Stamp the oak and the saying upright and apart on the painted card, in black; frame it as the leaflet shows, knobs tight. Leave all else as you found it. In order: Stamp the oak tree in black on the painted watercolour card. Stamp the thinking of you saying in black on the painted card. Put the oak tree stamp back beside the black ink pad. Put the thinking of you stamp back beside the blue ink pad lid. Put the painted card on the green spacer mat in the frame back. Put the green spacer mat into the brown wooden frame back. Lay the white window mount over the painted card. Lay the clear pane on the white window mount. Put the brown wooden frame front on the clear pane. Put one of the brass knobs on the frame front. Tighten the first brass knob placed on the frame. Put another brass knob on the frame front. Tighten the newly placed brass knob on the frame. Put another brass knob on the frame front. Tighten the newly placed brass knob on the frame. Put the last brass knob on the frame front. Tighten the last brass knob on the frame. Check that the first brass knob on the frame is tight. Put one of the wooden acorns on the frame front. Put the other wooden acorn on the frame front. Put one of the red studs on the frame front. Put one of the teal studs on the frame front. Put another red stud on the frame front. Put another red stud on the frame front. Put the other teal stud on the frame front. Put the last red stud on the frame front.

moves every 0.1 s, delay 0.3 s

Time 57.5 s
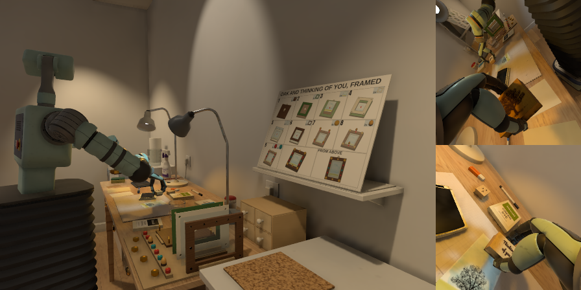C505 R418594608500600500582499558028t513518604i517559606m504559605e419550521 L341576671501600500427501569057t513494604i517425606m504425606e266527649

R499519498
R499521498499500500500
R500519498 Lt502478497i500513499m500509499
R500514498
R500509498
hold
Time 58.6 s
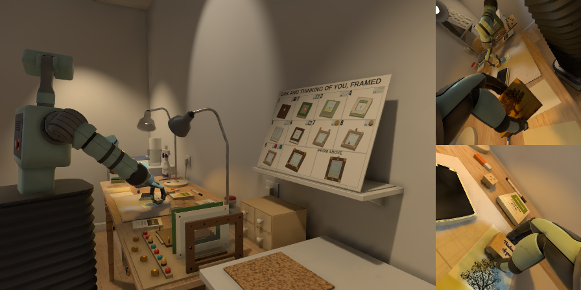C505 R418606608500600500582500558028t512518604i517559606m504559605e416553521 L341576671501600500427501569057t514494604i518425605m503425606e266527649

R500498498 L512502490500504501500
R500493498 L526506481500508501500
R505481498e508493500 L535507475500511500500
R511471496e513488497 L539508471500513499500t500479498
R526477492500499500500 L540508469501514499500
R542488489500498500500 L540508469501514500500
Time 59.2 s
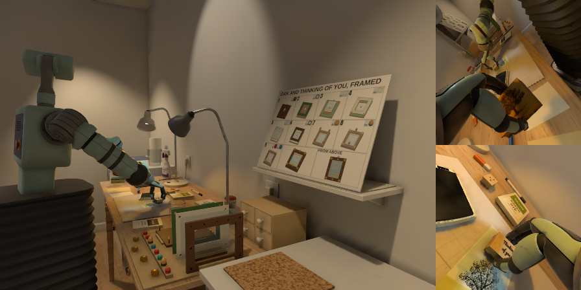C505 R418602607500600499582500558028t512518604i517559606m504560605e418552521 L351579665500600499435500576057t514494604i518425605m503425606e275531650

R550497487500497500500 L540509469500514500500
R551500487 L540510469500514499500
R550502487501498500500 L540510469500513499500
R547504488501498500500 L540509470501513500500
R534510490500498500500e506493497 L539509471501514500500
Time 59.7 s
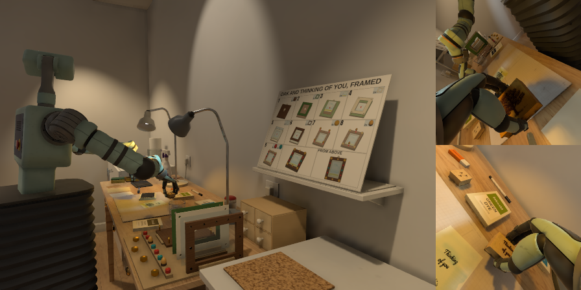C505 R441597602500600499580501560028t512518604i517559606m504560605e427545514 L374586648500600499458500591057t513494605i518425605m503425606e298537647

R519516493e501498501 L536512472500513499500
R508511497 L526516480500510499500
L513518489501506499500
R498498499 L504512495
hold
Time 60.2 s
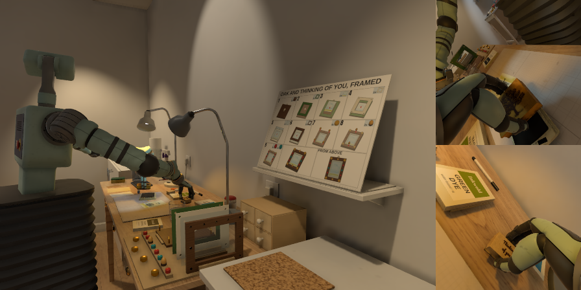C505 R457603598500600499578501563028t512518604i517559606m504560605e429542511 L394594634499600499482501598057t513494605i518425605m503425606e324539636

hold
hold
hold
hold
hold
R498498500 L498498500
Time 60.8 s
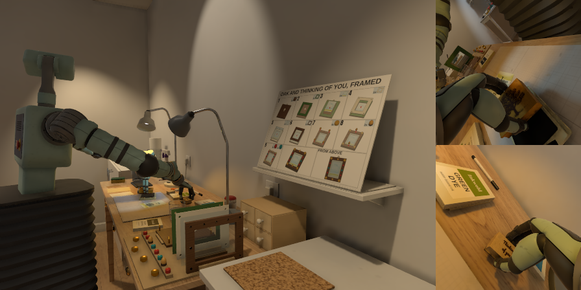C505 R457603598500600499578501563028t512518604i517559606m504560605e429542511 L396597632500600500484500599057t513494605i518425605m503425606e327540634

L497498500
R499498500
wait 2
R499505499501500500500 L499505500500502500500
R499511499 L498511500
R499508500 L498507499500501500500
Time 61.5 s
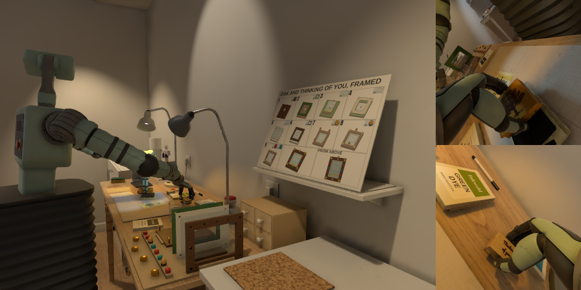C505 R457603598500600499578501563028t512518604i517559606m504560605e429542511 L395597633500600500483500599057t513494605i518425605m503425606e326540634

hold
hold
hold
Rt501511498i500492498m500496499 L499499499t500489499i500506500m500504499
Rt499500500i500499500m500499500 Lt501500500i500501500m500501500
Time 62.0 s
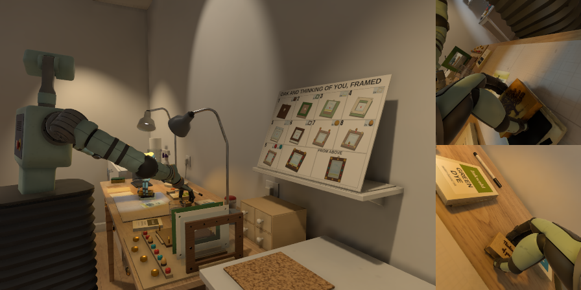C505 R457607599500600500578500563028t512518604i517559606m504560605e428544512 L395601633500600500486500599057t513494605i518425605m503425606e328540633

Rt500499500i500501500m500501500 Lt500501500i500499500m500499500
Rt500499500i500502500m500502500 Lt500501500i500498500m500498500
Rt500499500i500503500m500503500 Lt500501500i500498500m500497500
Rt500498500i500503500m500503500 Lt500502500i500497500m500497500
Rt500494500i500507500m500506500 Lt499507500i500495500m500495500
Rt501496500 Lt499506500i500496500m500497500
Ri500504500 Li500498500
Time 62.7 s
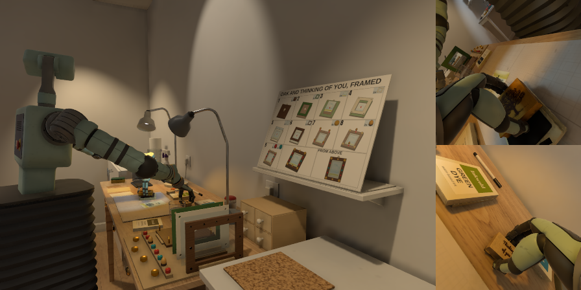C505 R457607599500600500578500563035t512515605i518562606m504563606e428544512 L395601633500600500486500599063t514497604i518422605m503422605e328540632

Lt500501500
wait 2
R498485498500496500500 L499484500500498500500
R497473497501491501500 L497471501500493500500
R493474495501481502500 L492469502500484500500
R489481493500472503500 L486473505500475500500
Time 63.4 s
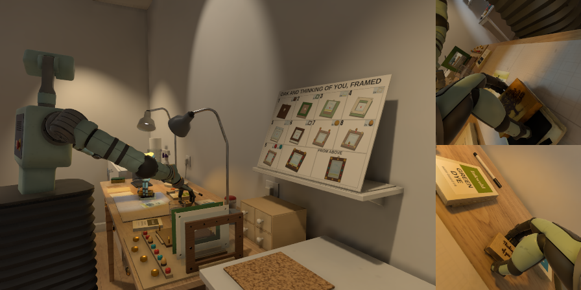C505 R456606599500600500577500563044t513511605i518567606m504567606e429543511 L395600633500600500485500599072t513503604i518418605m503419605e327540634

R486487490500469504500 L480479508500472500500
R483492489499468505500 L475484511499471500500
R482496488499468505500 L473487512499471500500
R482497488499468505500 L473489512499471500500
R482498488498468504500 L473490512499472500500
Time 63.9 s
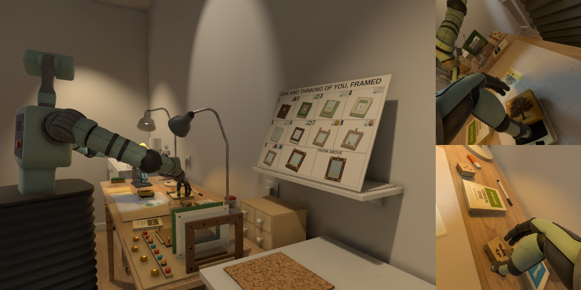C505 R451596595495600499542503591044t513511605i518567606m504568606e435535502 L389586636500600501448499585072t513503604i518418605m503419605e305540645

R481499488497468504500 L473490512499472500500
R481501488497469504500 L473490512500472500500
R482503489497469503500 L473490512500472500500
R486509491497473503500 L473490511500471500500
R490513494497479502500 L474489512500471500500
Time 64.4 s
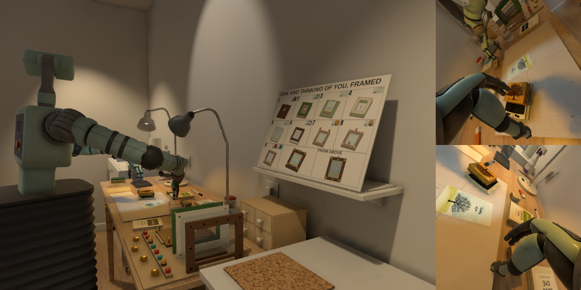C505 R441595588491599491483508598044t513511605i518567606m504568606e436534501 L374581643500600500410500544072t513503604i518418605m503419605e279537648

R495508497498488501500 L474489512499472500500
R498502498 L474490511500472500500
L475490510500473500500e478493494
L478491509500476500500e483494495
L487494505500486500500
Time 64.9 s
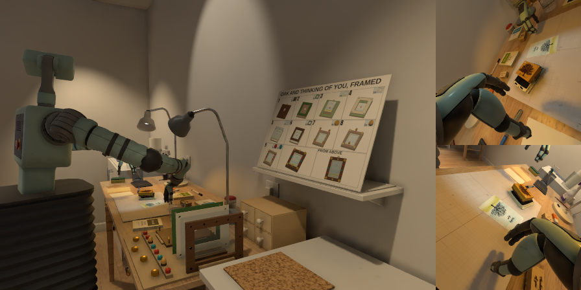C505 R436600585492598483447510584044t513511605i518567606m504568606e434536507 L359575651500600500400500490072t513503604i518418605m503419605e261529647

hold
hold
hold
hold
hold
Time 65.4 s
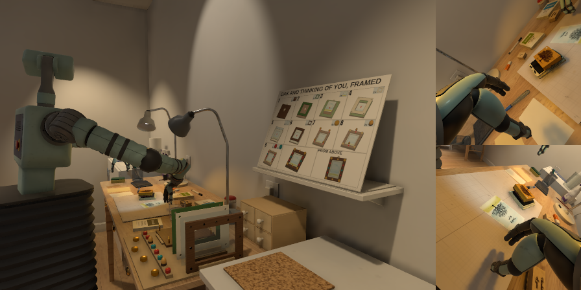C505 R436600585492598483447510584044t513511605i518567606m504568606e434537507 L352573654501600500407501463072t513503604i518418605m503419605e256527646

hold
hold
R501499499 L500499498
hold
L500499499
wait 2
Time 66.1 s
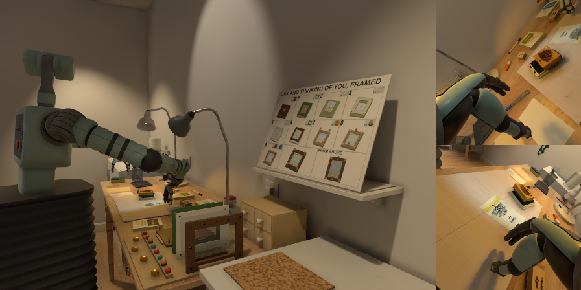C505 R436600585492598483447510584044t513511605i518567606m504568606e434537507 L352573654500600500407500463072t513503604i518418605m503419605e256527646

hold
L500499498501501501500
L500501497504505502500
L499504495508512502500
L499506493512518503500e502499501
L499508492517524505500e503497502
L499510490521530506500e504498502
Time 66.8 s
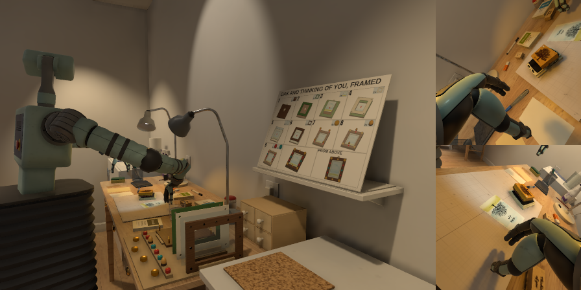C505 R436600585492598483447510584044t513511605i518567606m504568606e434537507 L352574653498600506404500472072t513503604i518418605m503419605e256527646

L500511488523535506500e503499502
L500511486526539506500e504499502
L501510484529543506500e504497502
L501509480532546506500e504497502
L502508477533549505500e504498502
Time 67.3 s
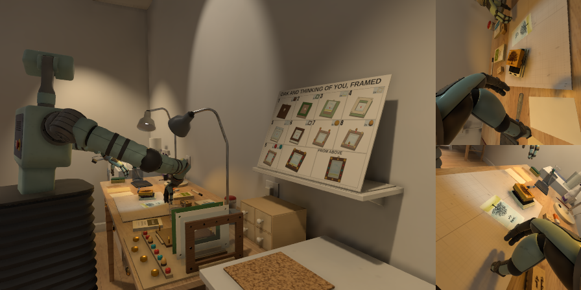C505 R436600585492598483447510584044t513511605i518567606m504568606e434537507 L352580649505588547405489530072t513503604i518418605m503419605e257526647

R499499498 L502507474534551504500
L502505471534552502500
L501503467534552501500
L499501463534550499500
L498500461532548496500
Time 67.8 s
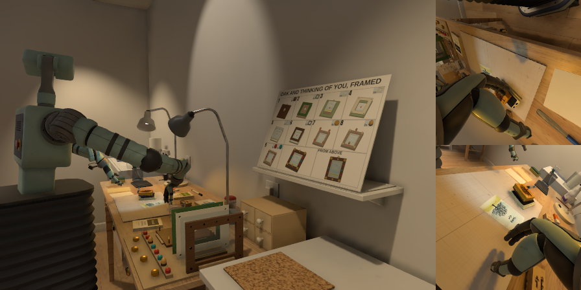C505 R436600585492598483447510584044t513511605i518567606m504568606e434536507 L355584636558550564465444575072t513503604i518418605m503419605e258524648

L496498460529546494500e501498501
L493497461526543494500e500498500
L491497463524538493500
L490497466520533492500
L490496471517528493500
